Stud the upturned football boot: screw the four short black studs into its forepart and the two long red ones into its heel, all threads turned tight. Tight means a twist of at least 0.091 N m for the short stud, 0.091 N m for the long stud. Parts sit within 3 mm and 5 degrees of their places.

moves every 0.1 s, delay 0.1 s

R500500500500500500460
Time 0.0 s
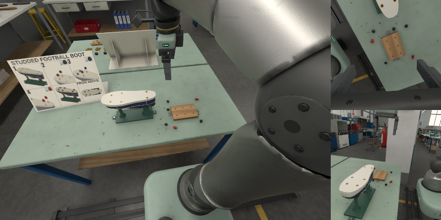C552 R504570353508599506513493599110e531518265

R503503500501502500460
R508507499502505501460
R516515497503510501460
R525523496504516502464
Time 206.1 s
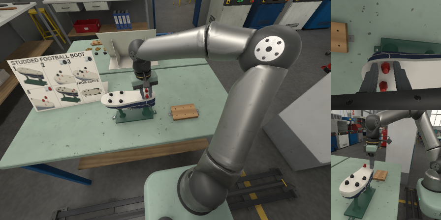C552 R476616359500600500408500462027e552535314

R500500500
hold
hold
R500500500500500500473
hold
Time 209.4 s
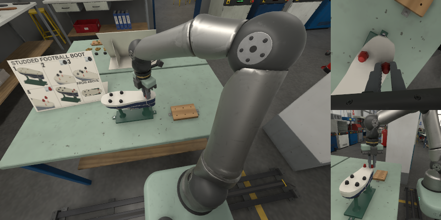C552 R477616359500600499551500414015e539526301

R500500500500553500500
R500501500500554500500
R500501500500550500500e493497493
R500500500500541500500e498499498
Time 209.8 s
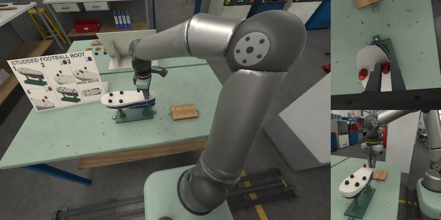C552 R477616360500600500473500404015e536525299

R500500500500529500500
R500500500500514500500
hold
hold
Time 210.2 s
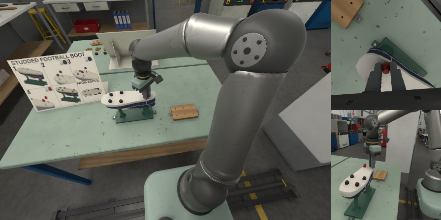C552 R477616359500600500441500419015e535525299

R500500500500500500510
hold
hold
R500500500500491500500
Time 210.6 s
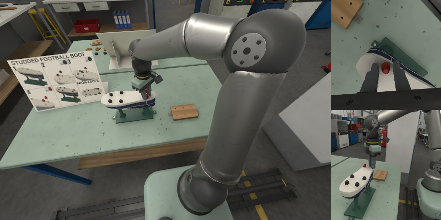C552 R477616359500600500441500419025e535525299

R500500500500478500500
R500501500500464500500
R500500500500453500500
R500500500500447500500
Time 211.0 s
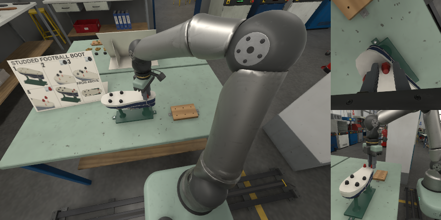C552 R476616359500600500479500402025e540527302

R500500500500446500500
R500500500500445500500
R500500500500445500500
R500500500500446500500
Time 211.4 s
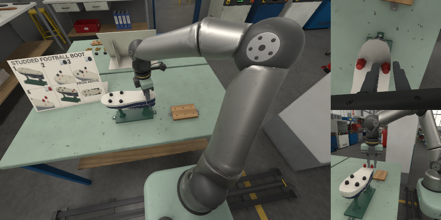C552 R476616359500600500566500425025e548532310

R500501500500446500500
R500501500500445500500
R500500500500445500500
R500500500500446500500
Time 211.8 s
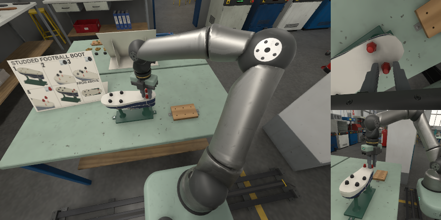C552 R477616359500600500599500488025e556540319

R500500500500446499500e513525523
R500501500500446499500
R500501500500446500500
R500500500500445500500e509527522
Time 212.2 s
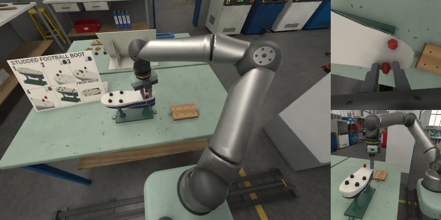C552 R477616359500600500576500565025e562551329

R500500500500445500500
R500500500500446500500e505527520
R500500499500446499500
R500501500500446499500e501526517
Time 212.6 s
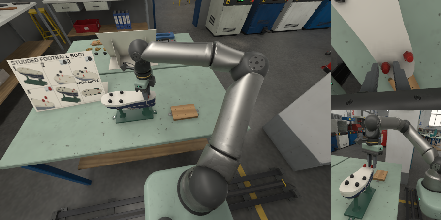C552 R477616359500600500503500600025e564563338

R499500500500445500500e500521513
R500500501500445500500e500510506
R500500500500446500500e500501501
R500500499500446500500e500503502
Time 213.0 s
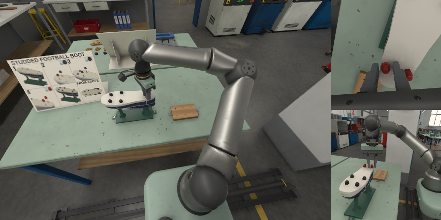C552 R477616360500600500428500569025e565568341

R500501500500445500500e500501500
R500501500500445500500e500496497
R500499500500445500500e500500500
R500499500500445500500e500501501
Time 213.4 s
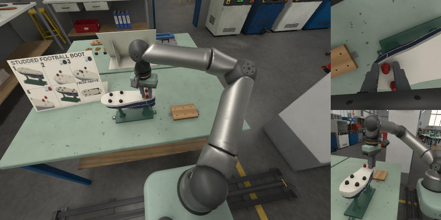C552 R477616359500600500400500493025e565569341

R500500500500446500500e501501501
R500500499500454500500e501499499
R500501500500464500500
R500500500500479500500
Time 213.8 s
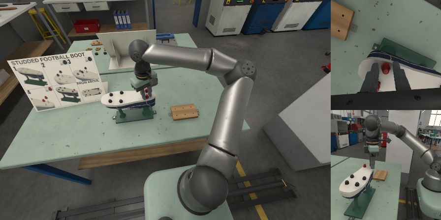C552 R477616359500600500431500427025e564569342

R500500500500492500500
R500500500
hold
R500500500500501500475
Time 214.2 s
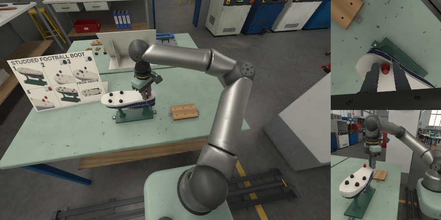C552 R477616359500600500441500419025e564570342

hold
hold
hold
hold
R500500500500509500500
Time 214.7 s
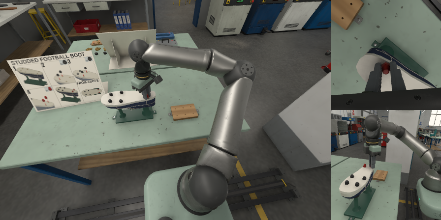C552 R477616359500600500441500419015e564570342

R500500500500521500500
R500500500500535500500
R500500500500548500500
R500500500500554500500e498475484
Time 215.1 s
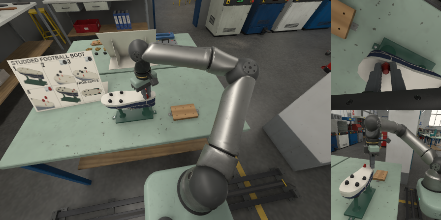C552 R477616359500600500414500449015e564562337

R500500500500554500500
R500500500500554500500
R500500500500555500500
R500500500500555500500e491475480
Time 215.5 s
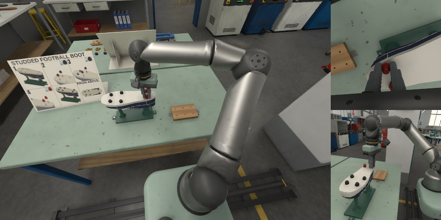C552 R476616359500600500404500529015e562551329

R500500500500554500500
R500500500500554499500
R500500500500555499500
R500500500500555499500
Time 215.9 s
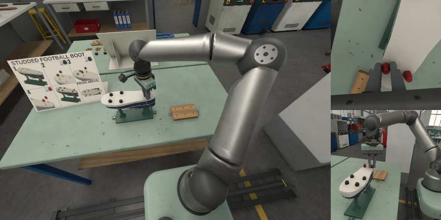C552 R476616359500600500458500591015e556540319

R500500500500554500500
R500500500500554500500
R500500500500554499500
R500500500500555499500
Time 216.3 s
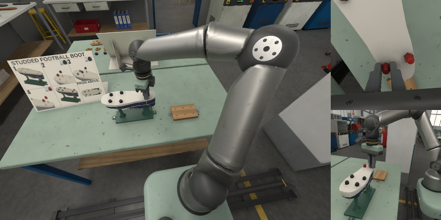C552 R476616360500600500539500592015e547532310

R500500499500555500500
R500500499500554500500
R500500499500554500500
R500500499500554500500e489495490
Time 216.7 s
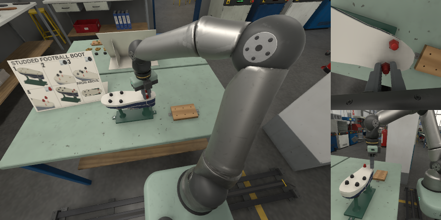C552 R477616359500600500594500533015e540527302

R500500499500554500500e496499497
R500500499500555500500e501501502
R500500499500555500500e501501502
R500500499500554500500e499500500
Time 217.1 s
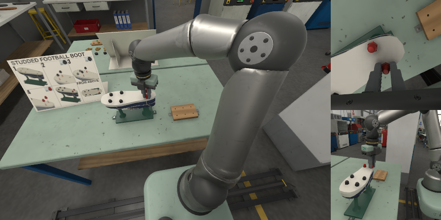C552 R477616359500600500588500452015e539527302

R500500499499554500500e499500500
R500501499499554500500e500500500
R500501499500555500500
R500501500500555500500e494497495
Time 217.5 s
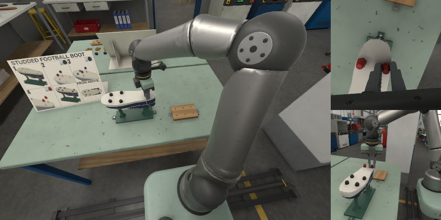C552 R477616359500600500524500403015e538526301

R499501500500554500500e497499498
R499501500500546500500
R500501500500536500500
R500501500500521500500
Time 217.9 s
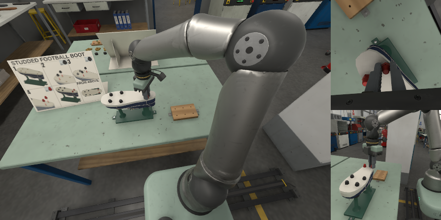C552 R477616359500600500452500412015e536525299

R500501500500508500500
hold
hold
R500500500500499500510
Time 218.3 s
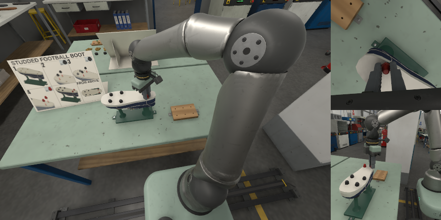C552 R477616359500600500441500419015e535525299

hold
R500500500500500500500
hold
R500500500500496500500
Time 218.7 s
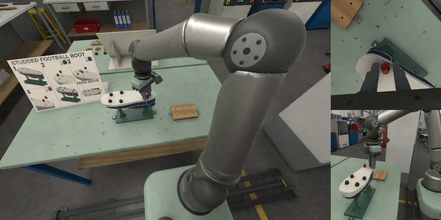C552 R477616359500600500441500419025e535525299

R500500500500485500500
R500500500500471500500
R499500500500458500500e509504508
R500500500500449500500
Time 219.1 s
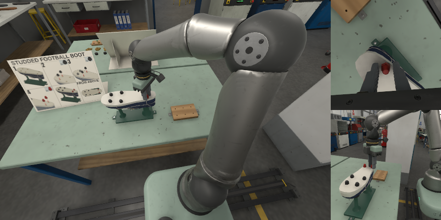C552 R477616359500600500469500405025e538526301

R500500500500446500500
R501500500500445500500
R500500500500445500500
R500501500499446500500
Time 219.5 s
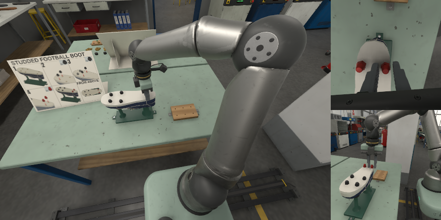C552 R477616359500600500549500413025e546530308

R500501500499446500500
R500500500500446500500
R500500500500446500500
R500500500500445500500
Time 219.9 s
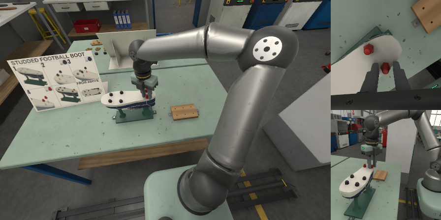C552 R477616359500600500597500477025e554538318

R500500500500445500500
R500500500500446500500
R499501500500446500500e512526524
R499501500500446500500
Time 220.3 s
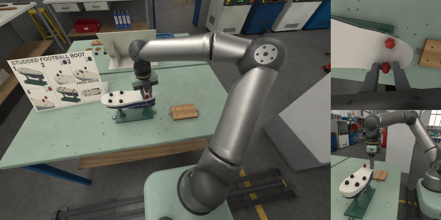C552 R477616359500600500582500557025e561549327

R500501500500445500500e508527522
R500500500500445500500
R500500500500446500500e505527519
R500500500501446500500
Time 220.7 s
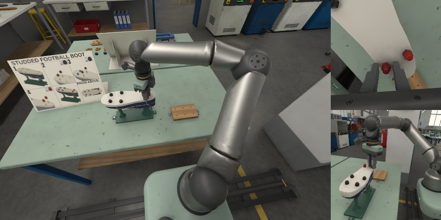C552 R477617359500600500513500599025e564561336

R500501500501445500500e501527517
R500500500500445499500
R500500501500446499500e499510506
R500500500500446500500e500497498
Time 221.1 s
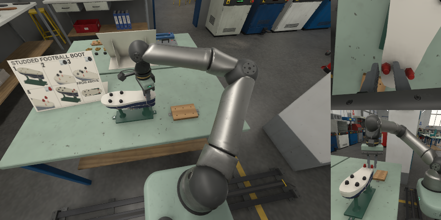C552 R477616359500600500428500569025e564569341

R500500499500445500500e501499499
R500500500500445500500e500501501
R500500500500445500500e500500500
R500500500500446500500e500499499
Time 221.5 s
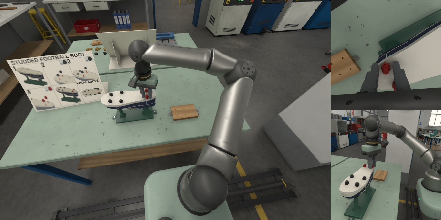C552 R477616359500600500400500503025e565569341

R500500500500446500500e500499499
R500500500500449500500
R500500500500458500500e500507504
R500501500500471500500e501497498
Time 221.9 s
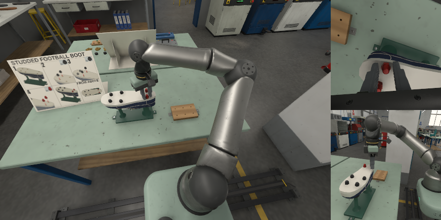C552 R477616359500600500427500432025e564570342

R500500499500486500500
hold
hold
hold
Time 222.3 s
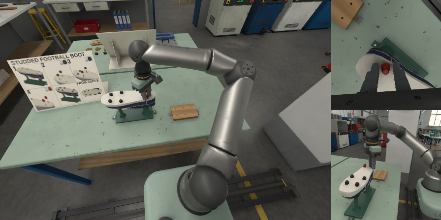C552 R477616359500600500441500419025e565569342

R500500500500500500475
hold
hold
hold
R500500500500505500500
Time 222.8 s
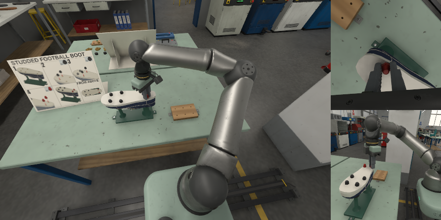C552 R477616359500600500441500419015e565569342

R500500500500515500500
R500500500500528500500
R500500500500542500500
R500500500500551500500
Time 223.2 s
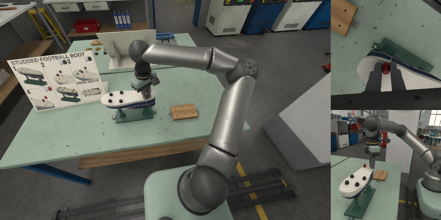C552 R477616359500600500419500441015e564563338

R500500500500554500500
R500500500500554500500e495475482
R500500500500555500500
R500500500500555500500
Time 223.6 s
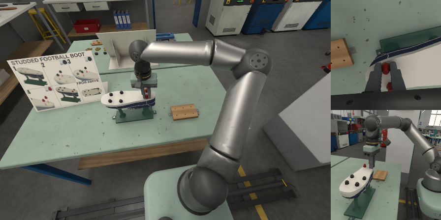C552 R476616359500600500402500519015e562551329

R500500500500555500500
R500500500500554499500
R500500500500554499500
R500500500500554500500
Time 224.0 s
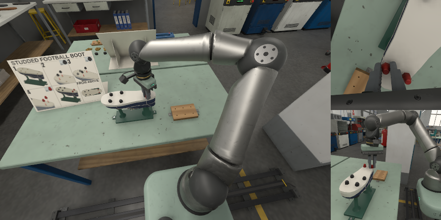C552 R476617359500600500448500586015e556540319

R500500500500555500500
R500500500500555499500
R500500500500554499500
R500500500500554500500
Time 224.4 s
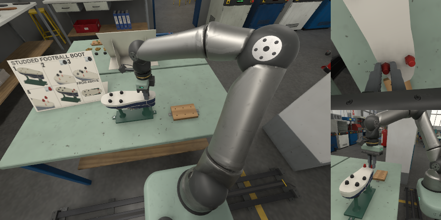C552 R476617360500600500529500596015e547532310

R500500500500554500500
R500500500500554500500
R500500499500555500500
R500500499500555500500e490495492
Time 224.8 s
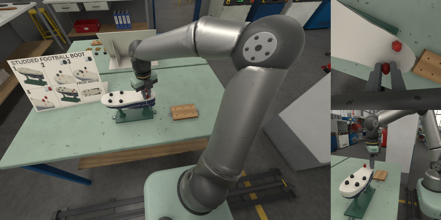C552 R477617360500600500590500543015e540527303

R500500499500554500500e497499498
R500500499500554500500e500500500
R500500499500554500500e499500500
R500500499500555500500e498499499
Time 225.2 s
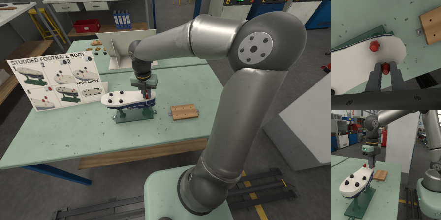C552 R477617359500600500593500462015e539527302

R500500499500555500500e499500500
R500500499500554500500e502501502
R500500500500554500500e502501502
R500500500500555500500
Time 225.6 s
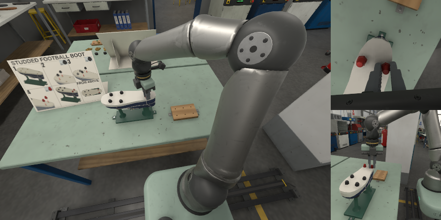C552 R477617359500600500534500406015e539527302

R500500500500555500500
R500500500500551500500
R500500500500541500500
R500500500500529500500
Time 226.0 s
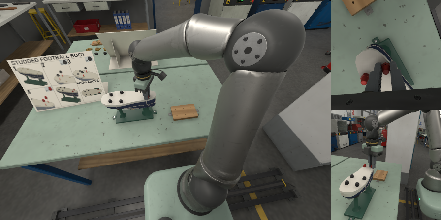C552 R477617359500600500452500412015e535525299

R500500500500514500500
R500500500500504500500
hold
hold
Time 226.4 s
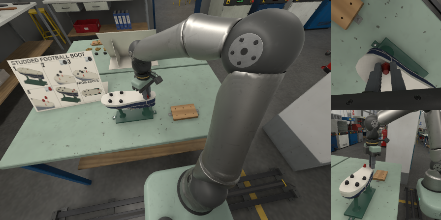C552 R477617359500600500441500419015e534525298

R500500500500500500510
hold
hold
hold
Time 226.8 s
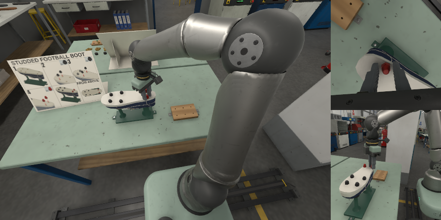C552 R477617359500600500441500419025e534525298

R500500500500495500500
R500500500500484500500
R500500500500475500500
R500500500500468500500
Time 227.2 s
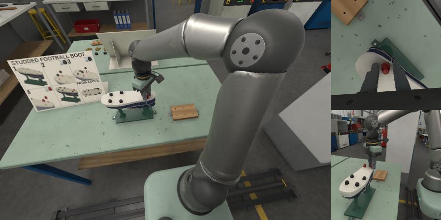C552 R477617359500600500460500408025e536525299

R500500500500465500500
R500500500500464500500e508503506
R500500500500464500500
R500500500500463500500
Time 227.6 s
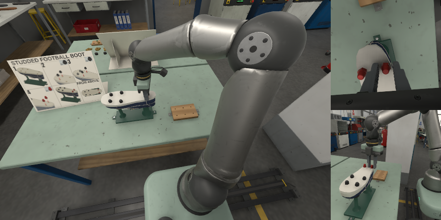C552 R477617359500600500513500401025e540527302

R500500500500469500500
R500500500500484500500
hold
hold
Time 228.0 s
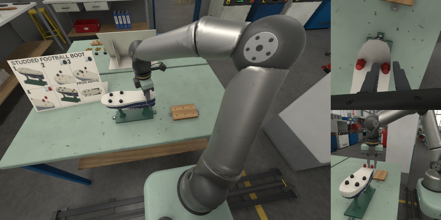C552 R477617359500600500541500409025e543528305

R500500500500500500475
hold
hold
hold
R500500500499501500500
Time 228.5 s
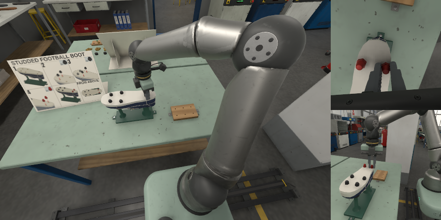C552 R477617359500600500541500409015e543528305

R500500500499513500500
R500500500500527500500
R500500500500534500500
R500500500500535500500
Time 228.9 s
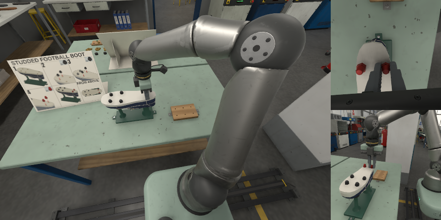C552 R477617359500600499509499400015e540527303

R500500500500524500500
R500500500500510500500
hold
hold
